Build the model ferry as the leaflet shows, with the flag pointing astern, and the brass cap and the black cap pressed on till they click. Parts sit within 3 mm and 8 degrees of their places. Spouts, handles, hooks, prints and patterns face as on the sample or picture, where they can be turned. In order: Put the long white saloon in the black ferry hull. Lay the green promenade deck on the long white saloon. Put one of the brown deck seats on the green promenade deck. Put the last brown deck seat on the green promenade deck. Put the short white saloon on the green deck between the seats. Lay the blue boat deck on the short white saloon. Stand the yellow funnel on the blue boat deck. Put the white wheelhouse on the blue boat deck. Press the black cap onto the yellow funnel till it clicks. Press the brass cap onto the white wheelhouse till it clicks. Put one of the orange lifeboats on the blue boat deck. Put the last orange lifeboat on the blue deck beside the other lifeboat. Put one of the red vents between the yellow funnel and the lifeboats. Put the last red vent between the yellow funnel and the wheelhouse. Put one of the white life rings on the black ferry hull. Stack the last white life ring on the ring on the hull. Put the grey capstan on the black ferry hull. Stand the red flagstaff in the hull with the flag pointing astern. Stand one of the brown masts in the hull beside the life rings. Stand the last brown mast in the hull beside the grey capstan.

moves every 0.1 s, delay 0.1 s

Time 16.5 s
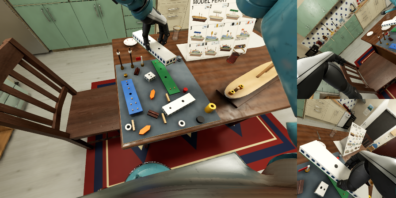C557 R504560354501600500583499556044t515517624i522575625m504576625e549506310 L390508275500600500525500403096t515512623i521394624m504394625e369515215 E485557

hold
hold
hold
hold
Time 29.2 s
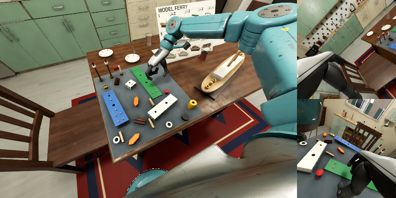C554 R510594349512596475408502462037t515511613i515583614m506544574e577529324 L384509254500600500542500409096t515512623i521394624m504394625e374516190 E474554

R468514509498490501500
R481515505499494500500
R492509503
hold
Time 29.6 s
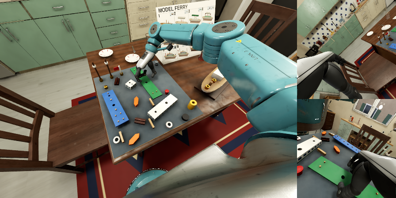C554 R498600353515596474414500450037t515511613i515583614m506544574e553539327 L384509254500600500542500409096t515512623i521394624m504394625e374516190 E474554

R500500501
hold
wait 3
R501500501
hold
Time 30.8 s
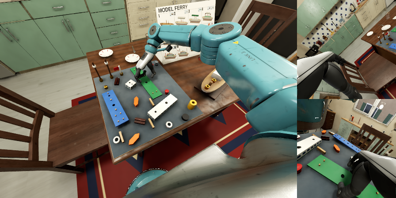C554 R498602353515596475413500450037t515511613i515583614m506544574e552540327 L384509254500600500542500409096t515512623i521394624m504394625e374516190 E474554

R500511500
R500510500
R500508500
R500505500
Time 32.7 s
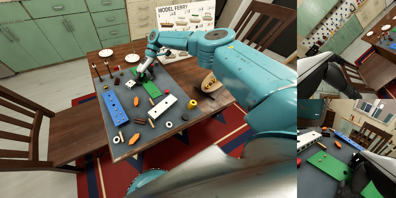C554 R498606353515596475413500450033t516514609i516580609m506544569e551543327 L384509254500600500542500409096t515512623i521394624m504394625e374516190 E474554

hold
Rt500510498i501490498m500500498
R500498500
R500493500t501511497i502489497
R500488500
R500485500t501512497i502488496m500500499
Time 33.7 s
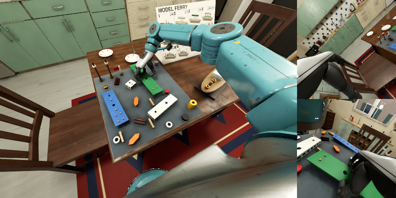C554 R498598353515596475413500450033t517514609i516580609m506544566e554539327 L384509254500600500542500409096t515512623i521394624m504394625e374516190 E474554

hold
hold
R500500500t500516496i502483495m500500499
hold
Rt500518495i503482494m500500498
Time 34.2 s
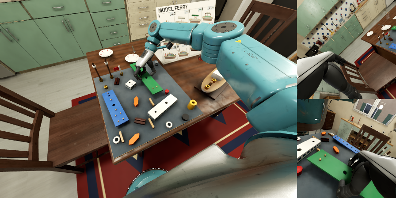C554 R498597353515596475413500450033t517514609i516580609m506545565e553539327 L384509254500600500542500409096t515512623i521394624m504394625e374516190 E474554

hold
hold
R509490501500502500500
R519480502500506500500
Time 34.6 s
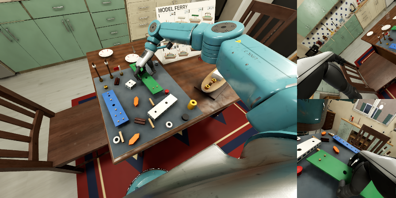C554 R499596353515596475413500451033t517515609i517580609m506545563e555538327 L384509254500600500542500409096t515512623i521394624m504394625e375516190 E474554

R534476504500512500500
R545478505500517500500
R551480505500519500500
R552480505500519500500
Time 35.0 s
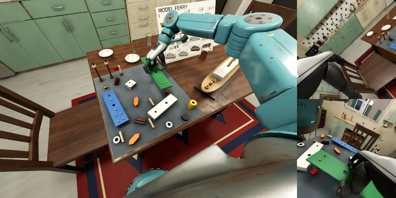C554 R516587355509596473404501470033t517515609i517580609m506545563e577533324 L384509254500600500542500409096t515512623i521394624m504394625e374516190 E474554

R552481505500519500500e553491479
R552481505500519500500e547491478
R552481505500518500500e543495475
R552481505500518500500e538497475
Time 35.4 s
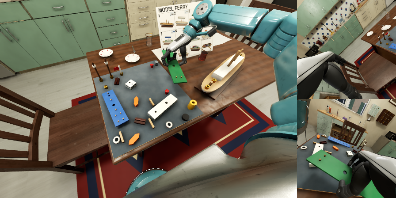C554 R535580356502596472400500494033t517515609i517580609m506545563e594530317 L384509253500600500542500409096t515512623i521394624m504394625e374516190 E474554

R552480505501519500500
R552481505500519500500
R552481505500519499500
R551481505500518499500
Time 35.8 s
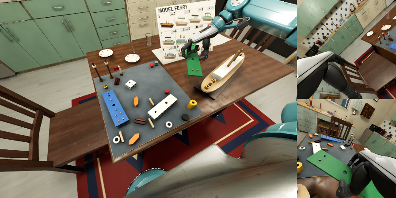C554 R559571358493596473403500525033t517515609i517580609m506545563e611530303 L384509254500600500542500409096t515512623i521394624m504394625e374516190 E474554

R551480505500518500500
R552481505500519500500
R552481505501519499500
R552481505501519499500
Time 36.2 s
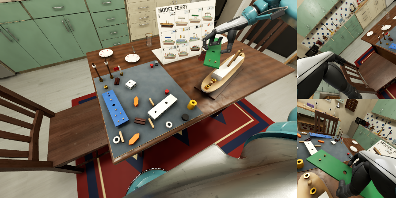C554 R577564360487596475412500547033t517515609i517580609m506545563e617532296 L384509254500600500542500409096t515512623i521394624m504394625e374516190 E474554

R551481504500519499500
R550483504500518500500
R544492504500515500500
R535502504500511499500
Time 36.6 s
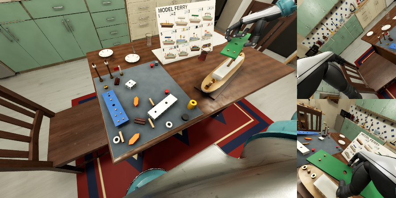C554 R600557362481596481429500570033t517515609i517580609m506545563e621533290 L384509254500600500542500409096t515512623i521394624m504394625e374516190 E474554

R520513502500506499500
R508518501
R501513500
R500505500
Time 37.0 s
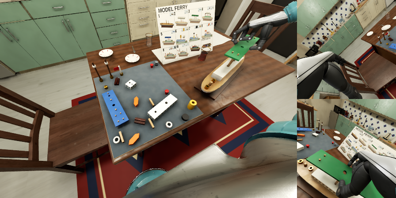C554 R606563362480596481433501574033t517515609i517580609m506545563e622534288 L384509254500600500542500409096t515512623i521394624m504394625e374516190 E474554

hold
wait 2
R499501500500501499500
R499502500501502499500
R500503500
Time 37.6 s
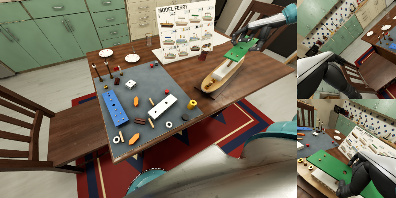C554 R606563362481596482433501574033t517515609i517580609m506545563e622534288 L384509254500600500542500409096t515512623i521394624m504394625e374516190 E474554

R500504500500501500500
R500506500
R500507500
R500508500
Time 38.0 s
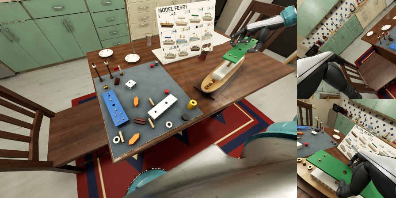C554 R606565362481597482434501575033t517515609i517580609m506545563e623535287 L384509254500600500542500409096t515512623i521394624m504394625e374516190 E474554

R500509500
R500507500
hold
hold
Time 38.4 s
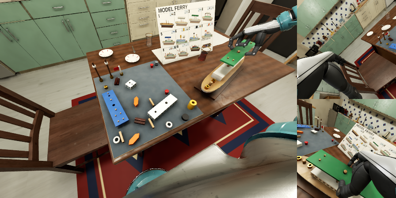C554 R606568362481597482434501575033t517515609i517580609m506545563e623535286 L384509254500600500542500409096t515512623i521394624m504394625e374516190 E474554

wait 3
R500500500
R500502500
R500504500
R500505500
R500504500
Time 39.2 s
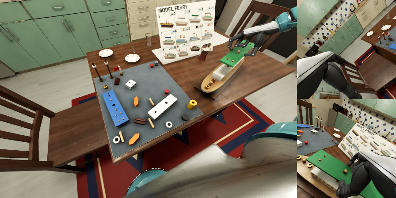C554 R606569362481597482434501575033t517515609i517580609m506545563e623535286 L384509254500600500542500409096t515512623i521394624m504394625e374516190 E474554

R500503500
hold
hold
hold
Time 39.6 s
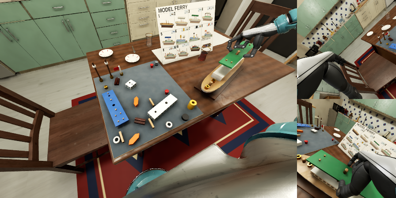C554 R606570362481597482434501575033t517515609i517580609m506545563e624535286 L384509254500600500542500409096t515512623i521394624m504394625e374516190 E474554

hold
R500505499
R500512499
R500520500
R500525500
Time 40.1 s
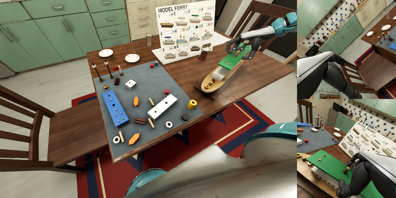C554 R606574362481597482434501575033t517515609i517580609m506545563e624536285 L384509254500600500542500409096t515512623i521394624m504394625e374516190 E474554

R500525500
R500522500500501500500
R500517500
R500511500
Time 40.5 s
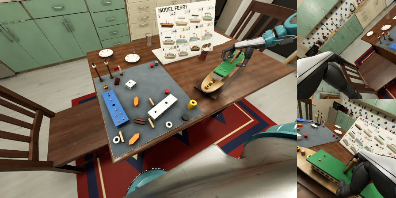C554 R605584362481597482435501576033t517515609i517580609m506545563e624537284 L384509254500600500542500409096t515512623i521394624m504394625e374516190 E474554

R501506500
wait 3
Rt500510498i500490498
Rt499500500i500499500
Rt500499502i500501502
Rt500498503i500502503
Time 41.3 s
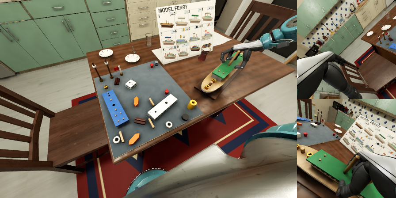C554 R606585362481597483435501576034t517514610i517580610m506545563e624537284 L384509254500600500542500409096t515512623i521394624m504394625e374516190 E474554

Rt499498504i500503505
Rt499497504i500503505
Rt498498504i500503505
Rt500498503
Rm500499504
Ri499499500m500499507
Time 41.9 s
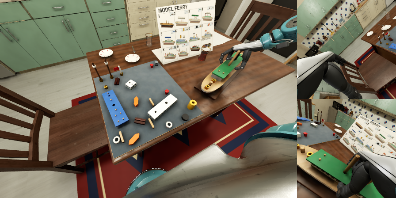C554 R606586362481597482435501576040t515510616i516585617m506545563e624537284 L384509254500600500542500409096t515512623i521394624m504394625e374516190 E474554

R499492500m500498507
R499477500m500500506
R500465500t499500500m500500504
R500460499m500501503
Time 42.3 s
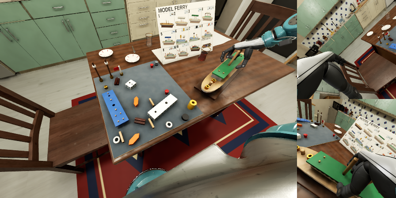C554 R605582362481597482435501576039t516510616i515585617m506543571e624537284 L384509254500600500542500409096t515512623i521394624m504394625e374516190 E474554

R497464498499498500500
R493473496499495500500
R492484496500495500500m500500501
R495493497
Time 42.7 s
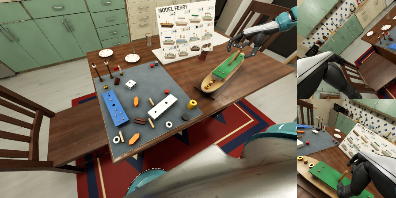C554 R604566361482596481432501573039t515510616i515584617m506544574e623535286 L384509254500600500542500409096t515512623i521394624m504394625e374516190 E474554

hold
hold
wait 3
R499501500
hold
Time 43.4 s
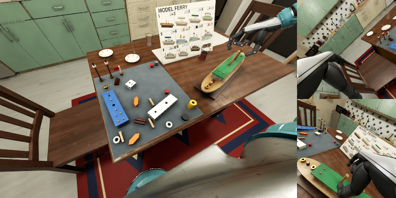C554 R603565361482597481431501572039t515510616i515584617m506544574e623535286 L384509254500600500542500409096t515512623i521394624m504394625e374516190 E474554

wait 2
Rt500499500i500501501
Rt501495504i501506505m499501511
Rt503488507i504514508m499513534
Rt499482507i505515507m499544548
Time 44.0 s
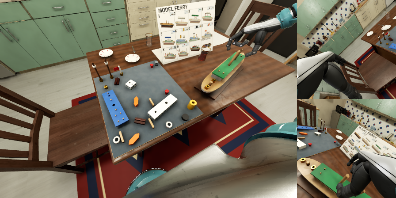C554 R603566361482597481431501572044t516507618i516589620m506543580e623535286 L384509254500600500542500409096t515512623i521394624m504394625e374516190 E474554

Rt497485504i506511504m501558539
Rt500491501i505504501m501544518
Rt500496499i504504499m501525502
Rm501511499
